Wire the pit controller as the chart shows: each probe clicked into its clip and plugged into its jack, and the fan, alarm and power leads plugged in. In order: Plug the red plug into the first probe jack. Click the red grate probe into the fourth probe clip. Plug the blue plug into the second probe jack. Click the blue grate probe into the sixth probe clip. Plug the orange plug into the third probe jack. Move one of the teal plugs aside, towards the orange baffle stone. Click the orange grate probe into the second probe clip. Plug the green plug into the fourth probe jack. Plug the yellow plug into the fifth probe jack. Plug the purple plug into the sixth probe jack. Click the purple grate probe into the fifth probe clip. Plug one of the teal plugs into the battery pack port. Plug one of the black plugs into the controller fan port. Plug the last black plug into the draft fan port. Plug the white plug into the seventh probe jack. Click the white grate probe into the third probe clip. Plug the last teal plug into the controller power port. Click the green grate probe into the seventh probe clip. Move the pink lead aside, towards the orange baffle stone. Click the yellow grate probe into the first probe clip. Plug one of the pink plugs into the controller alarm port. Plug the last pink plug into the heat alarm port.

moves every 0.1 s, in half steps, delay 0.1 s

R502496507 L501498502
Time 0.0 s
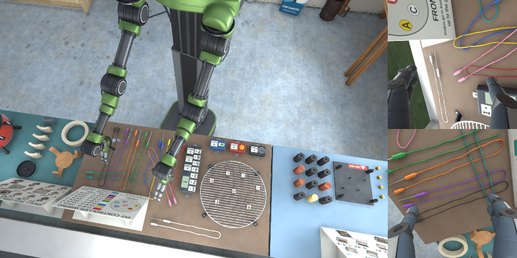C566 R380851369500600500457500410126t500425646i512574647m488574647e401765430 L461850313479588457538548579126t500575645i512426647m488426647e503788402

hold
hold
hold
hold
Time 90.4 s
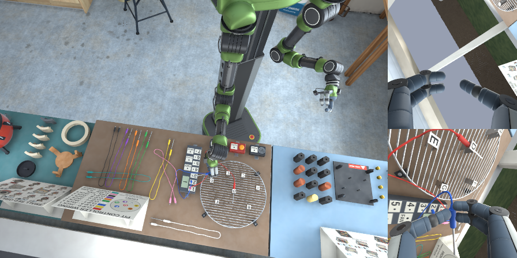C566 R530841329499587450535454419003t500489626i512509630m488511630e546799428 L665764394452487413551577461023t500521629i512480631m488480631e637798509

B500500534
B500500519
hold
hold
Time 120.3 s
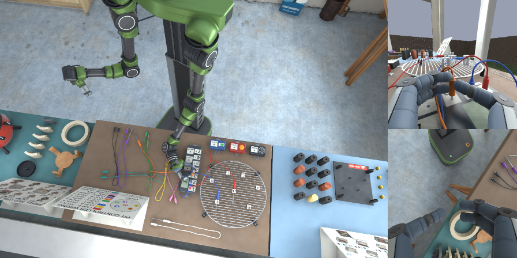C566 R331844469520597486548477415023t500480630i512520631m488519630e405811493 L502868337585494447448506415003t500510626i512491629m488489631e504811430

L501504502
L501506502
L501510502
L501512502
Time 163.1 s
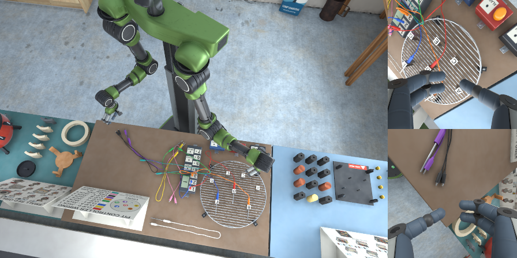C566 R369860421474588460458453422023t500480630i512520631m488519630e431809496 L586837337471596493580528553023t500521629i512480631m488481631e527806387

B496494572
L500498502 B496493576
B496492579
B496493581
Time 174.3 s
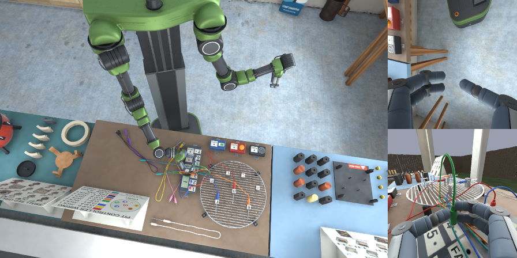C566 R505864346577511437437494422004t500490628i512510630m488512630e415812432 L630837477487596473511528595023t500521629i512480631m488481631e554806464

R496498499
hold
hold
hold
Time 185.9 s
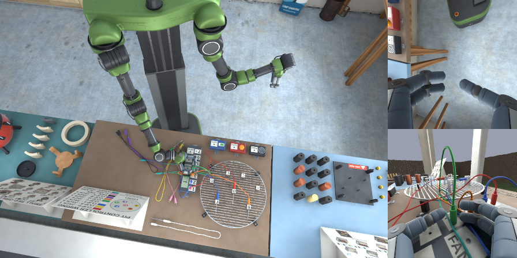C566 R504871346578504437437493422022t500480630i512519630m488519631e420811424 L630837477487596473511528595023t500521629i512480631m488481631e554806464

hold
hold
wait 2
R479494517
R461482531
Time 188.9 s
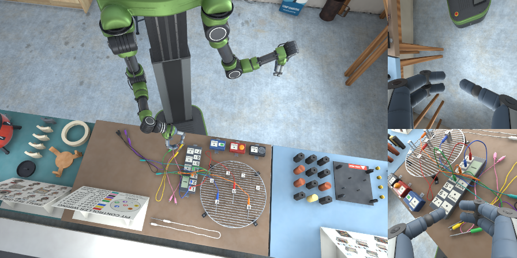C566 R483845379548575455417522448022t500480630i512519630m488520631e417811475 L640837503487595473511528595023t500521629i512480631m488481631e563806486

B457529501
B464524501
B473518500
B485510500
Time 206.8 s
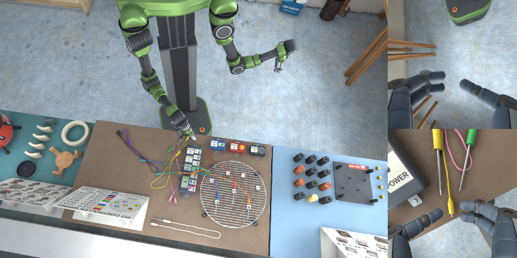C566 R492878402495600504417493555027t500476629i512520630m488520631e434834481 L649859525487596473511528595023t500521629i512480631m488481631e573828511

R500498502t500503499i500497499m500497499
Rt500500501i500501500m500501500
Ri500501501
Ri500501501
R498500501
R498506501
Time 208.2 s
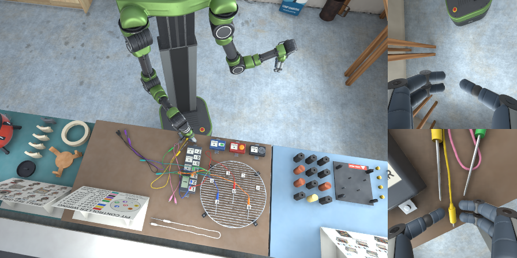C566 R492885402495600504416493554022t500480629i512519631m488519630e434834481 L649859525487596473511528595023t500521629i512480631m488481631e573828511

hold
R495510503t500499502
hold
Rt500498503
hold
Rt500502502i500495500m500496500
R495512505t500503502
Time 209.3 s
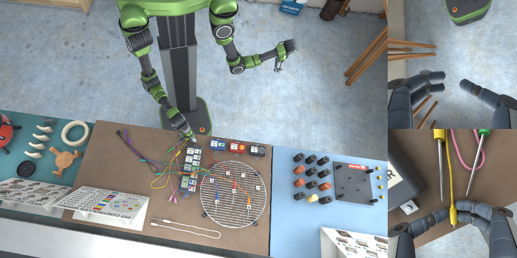C566 R492886401495600503416494554010t500486627i512513631m488514631e433834482 L649859525487596473511528595023t500521629i512480631m488481631e573828511

Rt500502502i500495500m500495500
Rt500498502i500499500m500499500
Rt500503499i500497498m500496498
Rt500508496i500492495m500492495
Rt500512494i500490494m500489494
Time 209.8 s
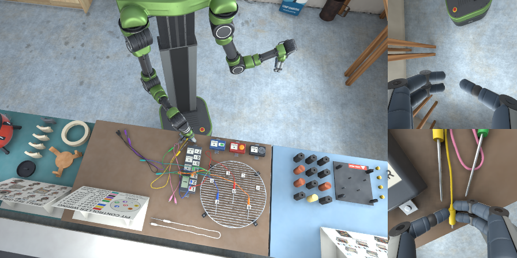C566 R492886401495600503416494554006t500487627i512510631m488511631e433834482 L649859525487595473511528595023t500521629i512480631m488481631e573828511

hold
Rt500510495m500490495
hold
R495506503
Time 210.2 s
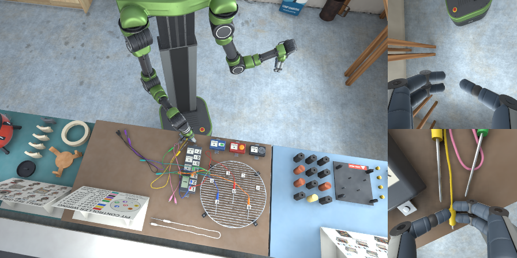C566 R492886402495600504416494554003t500489626i512509630m488511630e433834482 L649859525487596473511528595023t500521629i512480631m488481631e573828511

R495484503
R498456500498496500500
R501420490484472498500
R502396476470444496500
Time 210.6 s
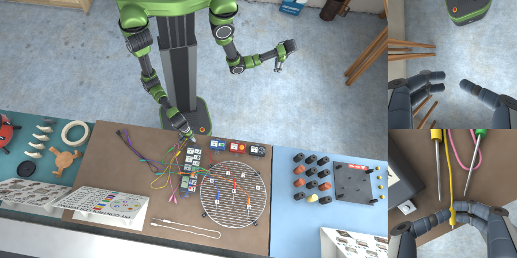C566 R492884402495600504416493553003t500490626i512509630m488511630e433835482 L649859525487596473511528595023t500521629i512480631m488481631e573828511

R502400459456418495500
R505416441446402492500
R508438421437394488500
R512454406432392485500
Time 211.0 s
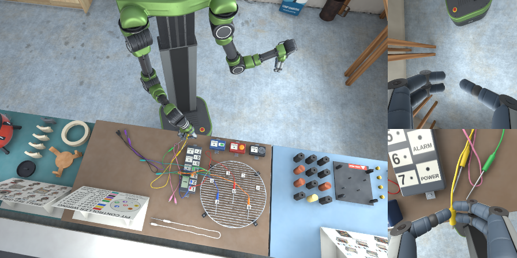C566 R492870397498599486403502526003t500490626i512509630m488511631e433834482 L649859525487596473511528595023t500521629i512480631m488481631e573828511

R515468392425396479500
R521478386420402473500
R523484386414410464500
R525488393410418456500
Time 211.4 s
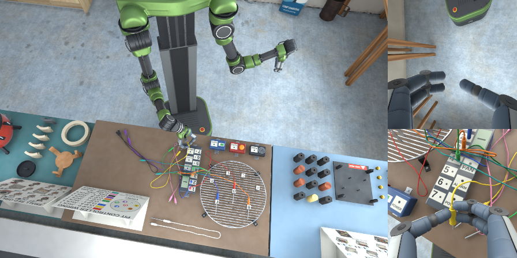C566 R496863379529584454409508459003t500490626i512509630m488511631e435834477 L649859525487596473511528595023t500521629i512480631m488481631e573828511

R528490408409428446500
R529492421411440438500
R526494439418454432500
R518498453431468431500
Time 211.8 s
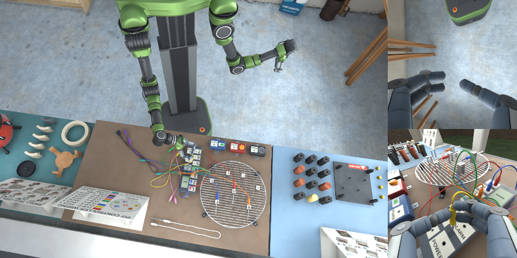C566 R502861362570544444437500422003t500490626i512509630m488511631e436832465 L649859525487596473511528595023t500521629i512480631m488481631e573828511

R509512471451482448500
R502526486
R499526498
hold
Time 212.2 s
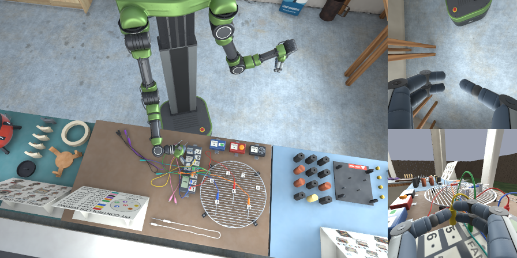C566 R505862356585502448448493415003t500490626i512509630m488511631e437828450 L649859524487596473511528595023t500521629i512480631m488481631e573828511

R497506503498500500500
hold
hold
hold
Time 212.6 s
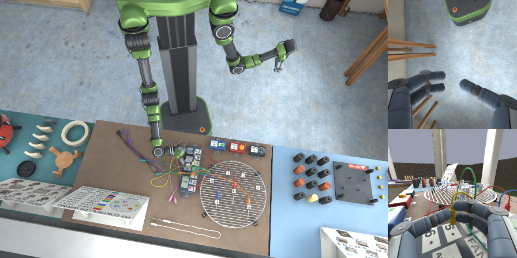C566 R505864356585500448448492415003t500490626i512509630m488511631e437827448 L649859525487596473511528595023t500521629i512480631m488481631e573828512

R498502501502500499500
R496506501505500497500
R495510503
R496514501
R498512501
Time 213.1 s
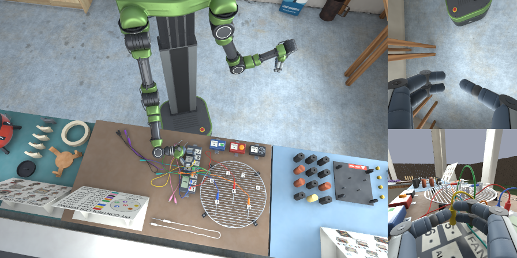C566 R505865356585500448448494415003t500490626i512509630m488511631e437827448 L649859525487596473511528595023t500521629i512480631m488481631e573828511

R500510500
R502506500
R502506500
hold
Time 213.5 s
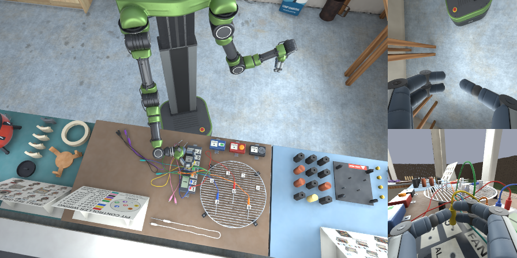C566 R505867356585500448448494415003t500490626i512509630m488511631e437826446 L649859525487596473511528595023t500521629i512480631m488481631e573828511

R500502500
R498504501
R495504503500500498500
hold
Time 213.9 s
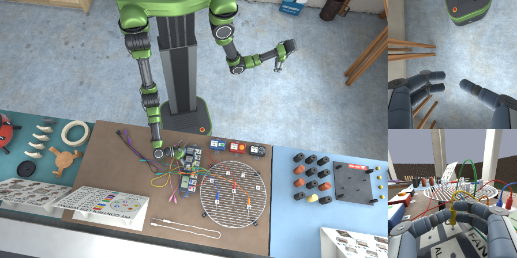C566 R506868356585500448448494415003t500490626i512509630m488511631e437826445 L649859525487596473511528595023t500521629i512480631m488481631e573828511

hold
hold
R498502501499500498500
R497506503497502495500
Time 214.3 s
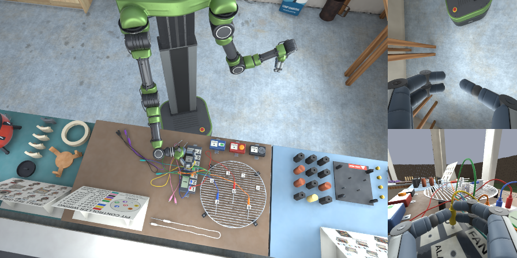C566 R505868356585500448448495415003t500490626i512509630m488511631e437826445 L649859525487596473511528595023t500521629i512480631m488481631e573828511

R497508503
R497512503
R497514503
R497516505
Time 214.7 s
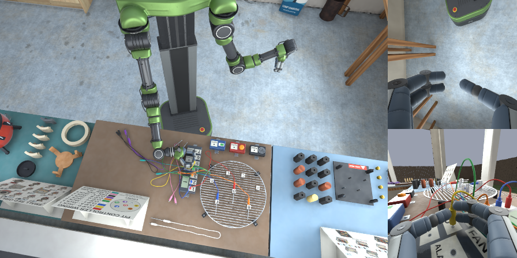C566 R505868356585497447447495415003t500490626i512509630m488511631e438825444 L649859525487596473511528595023t500521629i512480631m488481631e573828511

R497516505
R497518505
R497520505
R497520505
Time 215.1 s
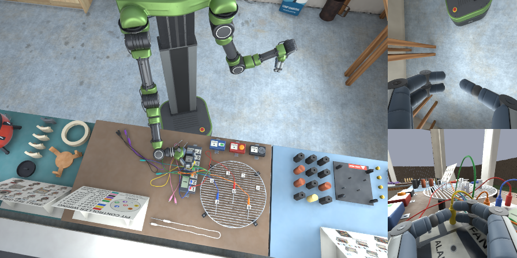C566 R505870356585497447447495415002t500490626i512509630m488511631e438825443 L649859525487595473511528595023t500521629i512480631m488481631e573828511

hold
hold
hold
hold
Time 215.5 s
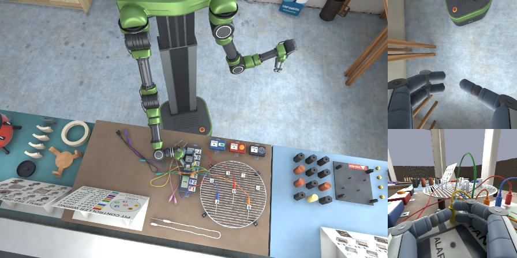C566 R505871356585497447447494415002t500491626i512509630m488510630e438824442 L649859525487595473511528595023t500521629i512480631m488481631e573828511

R497506503
R498500500500500498500t500504498i500495496m500494496
Rt500496502i500504499m500503499
Rt500490503i500510500m500508500
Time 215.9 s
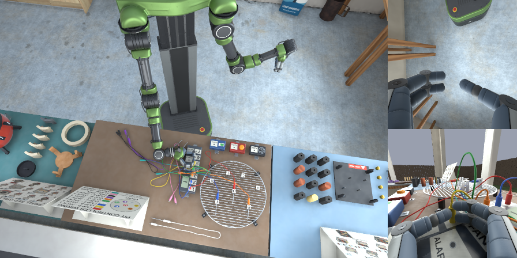C566 R505871356585498447447493415002t500490626i512509630m488510630e438824442 L649859525487596473511528595023t500521629i512480631m488481631e573828511

Rt500489504i500511501m500510500
Rt500489503i500508501m500510501
Rt500496502m500508501
Rt500499500i500501500m500506501
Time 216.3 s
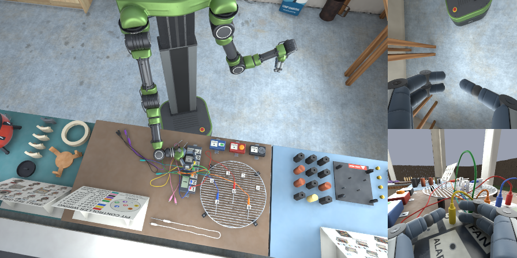C566 R505871356585497447447493415020t500480629i512518630m488517630e438824442 L649859525487596473511528595023t500521629i512480631m488481631e573828511

Rt500501500
Rm500504500
Rm500503500
Rm500502500
Rm500501500
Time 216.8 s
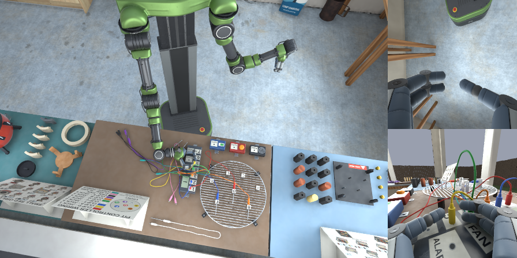C566 R505871356585497447447493415024t500479630i512519630m488522631e438824442 L649859525487596473511528595023t500521629i512480631m488481631e573828511

R497500503m500499500
R495500505
R477496517m500498500
R455488530
R440454534500500500500m500498500
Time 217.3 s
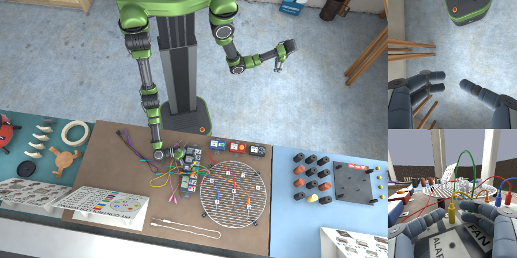C566 R505871356585497447447494415024t500479630i512519630m488521631e437825443 L649859525487596473511528595023t500521629i512480631m488481631e573828511

R431418526499504504500
R414418490495510513500
R392444454492520525500
R370472425490528532500
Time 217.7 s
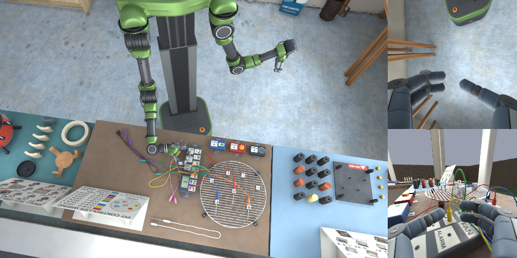C566 R494862360584499446446492416023t500479630i512519630m488519630e433830456 L649859525487596473511528595023t500521629i512480631m488481631e573828511

R356488416491532537500
R347494419492532537500
R342498431496534538500
R339500442499534537500
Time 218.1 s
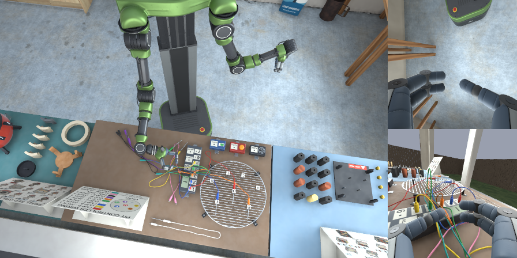C566 R476859348575509435438478425023t500479630i512519630m488519630e429830455 L649859525487596473511528595023t500521629i512480631m488481631e573828511

R337502450501534537500
R333504459503534536500
R331506467504534534500
R330508479506534533500
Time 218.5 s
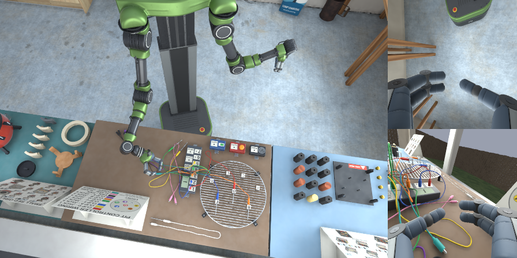C566 R450859338559522423431464437023t500479630i512519630m488519630e424829453 L649859525487596473511528595023t500521629i512480631m488481631e573828511

R330510487509534531500
R333510498511534530500
R341512507511532528500
R369512510511526521500
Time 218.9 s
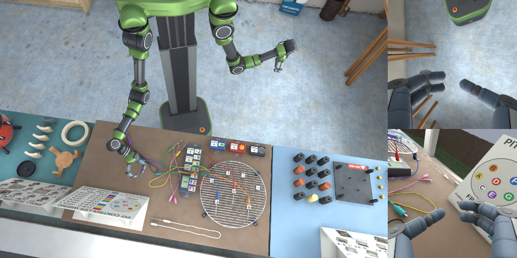C566 R419861333536535414428452450023t500479630i512519630m488519630e419828452 L649859525487596473511528595023t500521629i512480631m488481631e573828511

R404508511508520517500
R442506508506512510500
R472502505
hold
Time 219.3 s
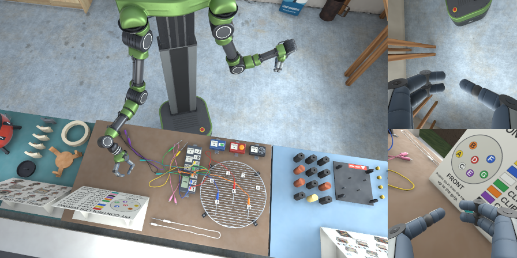C566 R401863334522543412428447456023t500479630i512519630m488519630e415827452 L649859525488596473511528595023t500521629i512480631m488481631e573828511

hold
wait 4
R501500502
hold
hold
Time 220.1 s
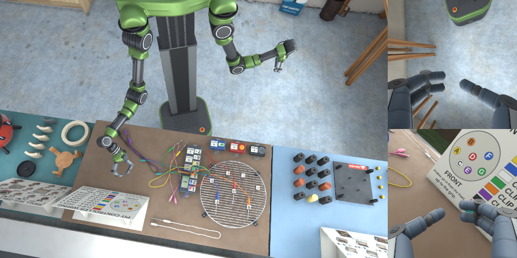C566 R399863335520543412428446457023t500479630i512519630m488519630e415827452 L649859525487596473511528595023t500521629i512480631m488481631e573828511

hold
R500498502
R500492502 L500492502
R500480502e500482500 L500480502e500482500
R500464502e500464500 L500464502e500464500
